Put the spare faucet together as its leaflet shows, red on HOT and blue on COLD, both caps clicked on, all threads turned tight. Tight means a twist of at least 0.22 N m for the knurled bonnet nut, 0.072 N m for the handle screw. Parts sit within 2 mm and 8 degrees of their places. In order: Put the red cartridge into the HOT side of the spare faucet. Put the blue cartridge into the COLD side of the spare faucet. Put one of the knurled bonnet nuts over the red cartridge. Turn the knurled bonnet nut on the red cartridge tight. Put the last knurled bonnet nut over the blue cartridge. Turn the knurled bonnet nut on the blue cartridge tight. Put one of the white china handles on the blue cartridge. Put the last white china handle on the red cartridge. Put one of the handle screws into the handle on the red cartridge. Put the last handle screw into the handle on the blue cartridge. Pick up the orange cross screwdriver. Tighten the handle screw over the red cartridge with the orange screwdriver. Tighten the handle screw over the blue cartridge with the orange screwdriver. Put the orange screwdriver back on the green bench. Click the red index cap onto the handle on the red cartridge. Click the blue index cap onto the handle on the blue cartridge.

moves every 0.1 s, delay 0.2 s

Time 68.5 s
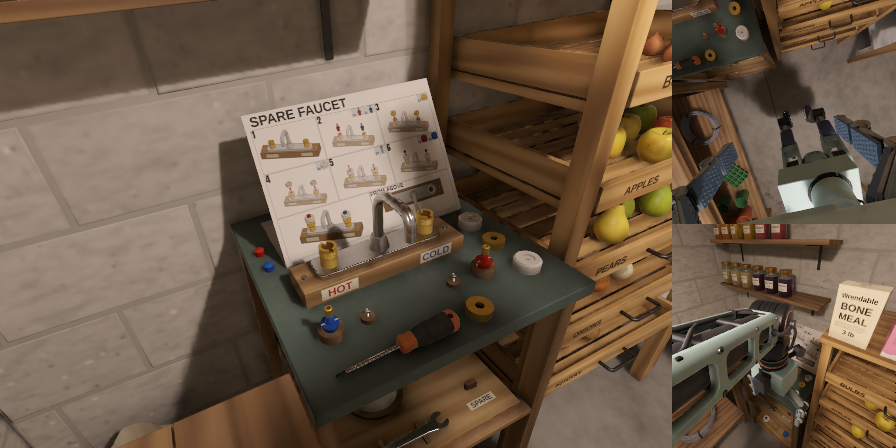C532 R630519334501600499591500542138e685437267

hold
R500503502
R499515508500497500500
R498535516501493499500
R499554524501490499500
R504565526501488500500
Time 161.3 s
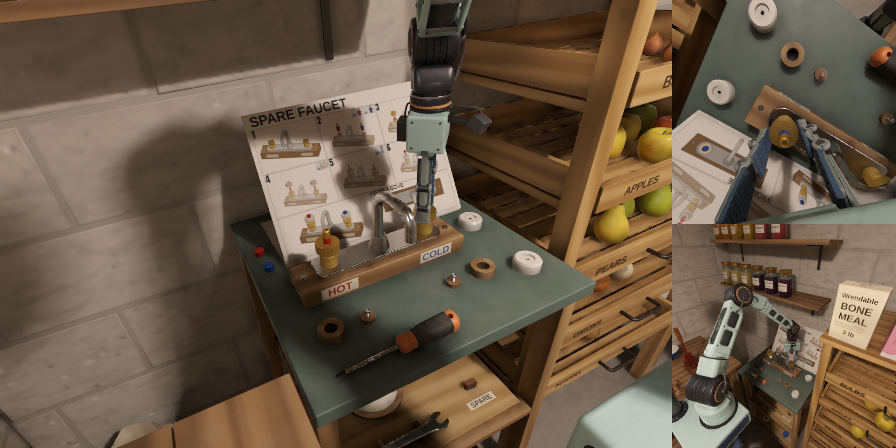C532 R536592408500600500465500406042e536466340

hold
hold
hold
R500498501500500500511
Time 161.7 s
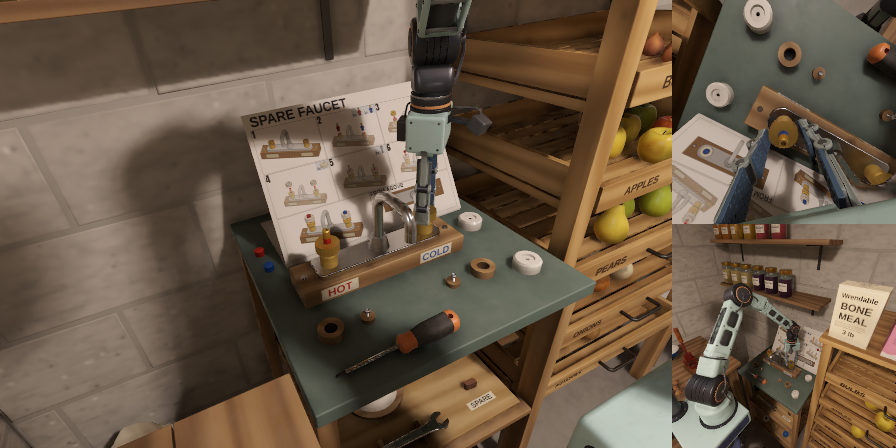C532 R536592408500600500464500407051e536466340

R500489500
R502481499
R512485497500502500500
R523497497499503500500
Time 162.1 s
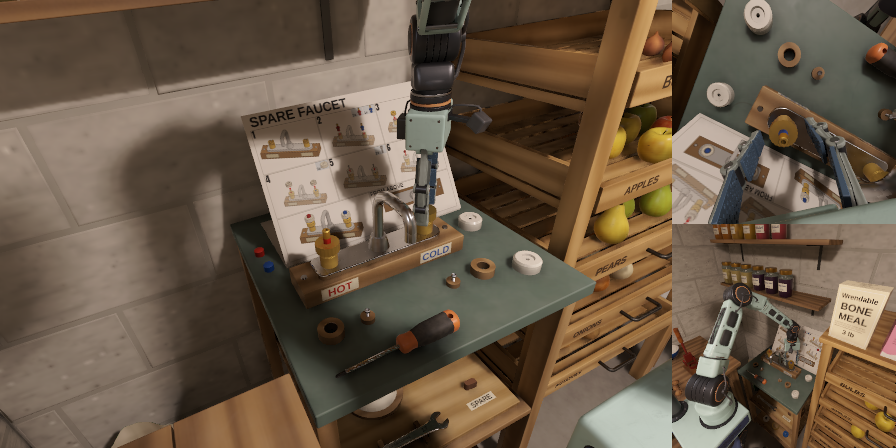C532 R535590408500600500464500407067e536465339

R534510501499504500500
R541519507500506500500
R542522516500507500500
R538520525500506500500
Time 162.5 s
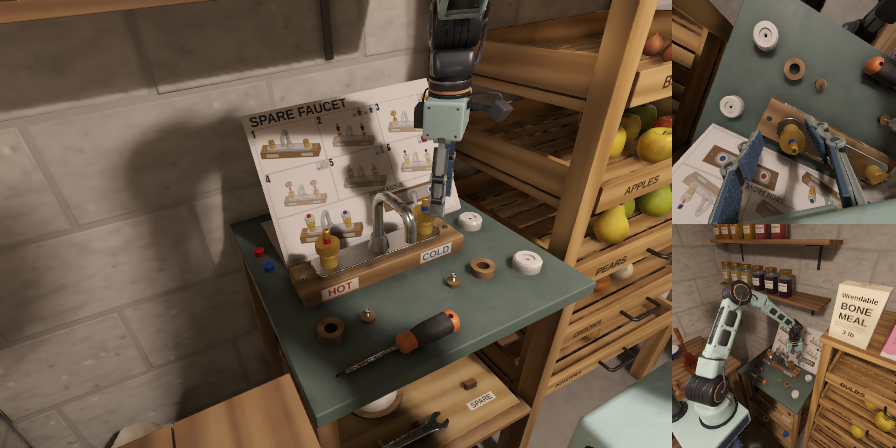C532 R545588407500600500460500408067e540462339

R531518532500505500500
R524516535500505499500
R515515528501504499500
R506514515501502500500
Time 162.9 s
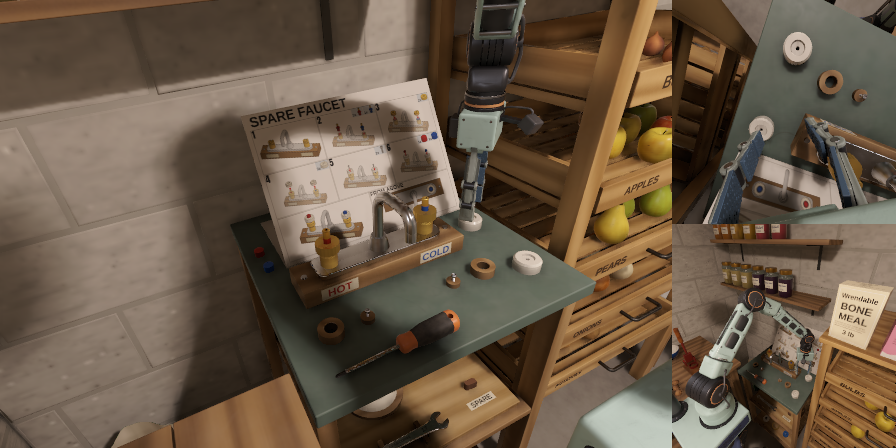C532 R561597418500600499451499413067e545471352

R502508506
R500503502
hold
hold
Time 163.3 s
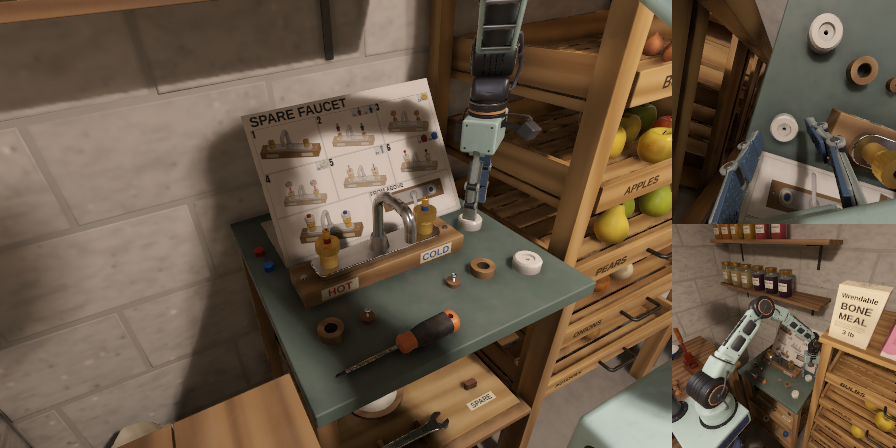C532 R565603426500600499448499414067e547478359

R498509501
R496518502
R497518502
R500513501
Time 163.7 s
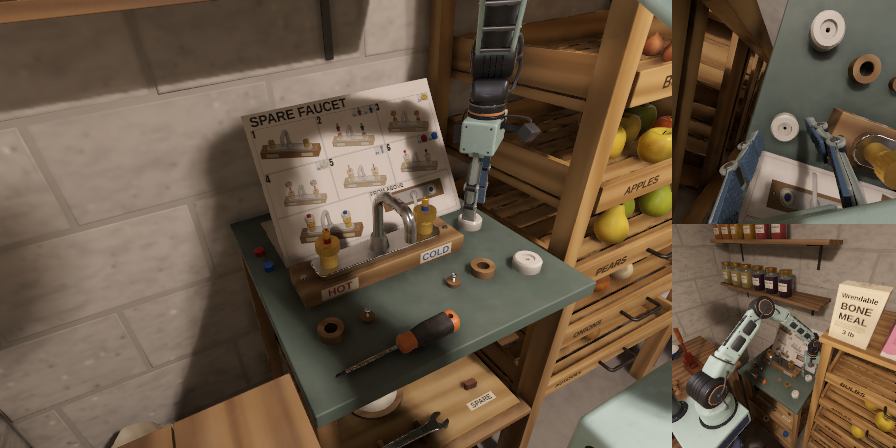C532 R565604426500600500448500414067e547479360

R501509500
R500506499
hold
hold
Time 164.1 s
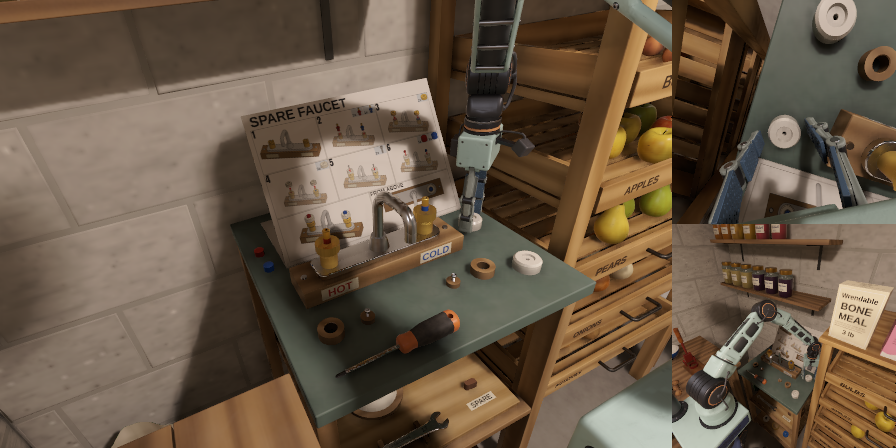C532 R564610427500600500448500414067e547483362

R500499500500500500460
R500500501500500500460
R500500501500500500460
R500500500500500500460
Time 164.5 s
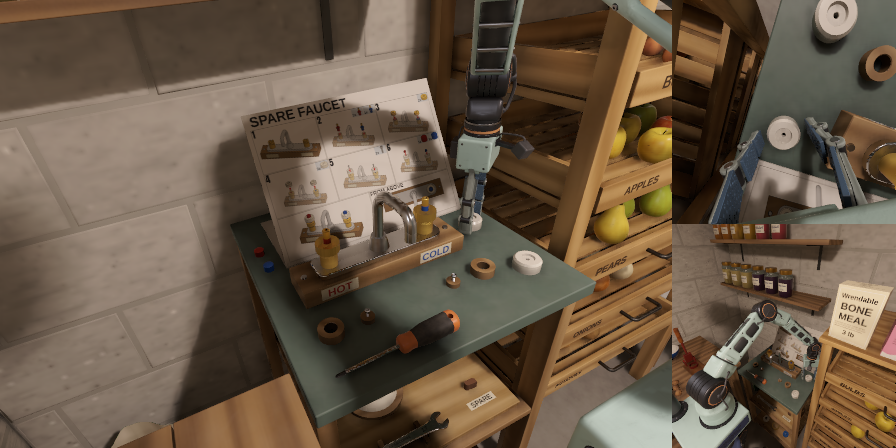C532 R564611426500600500448500414064e546483362

R500500499500500500490
R500500500500500500490
R500500500500500500490
hold
